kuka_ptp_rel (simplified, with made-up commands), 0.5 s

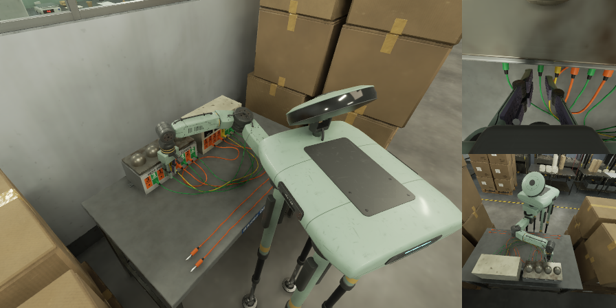R joints -9 109 -86 90 106 -92 67, 540 452 87, 5 3 -100, 54 -84 0, 23. Torso joints 581. Base. Camera -331 499 952, 69 -28 -67, -36 -93 3

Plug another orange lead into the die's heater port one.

PTP_REL {A1 -1.45, A2 1.21, A3 4.62, A4 11.33, A5 3.05, A6 -0.04, A7 -7.01}
GRIP(43.9)
SET_torso({t1 -0.9})
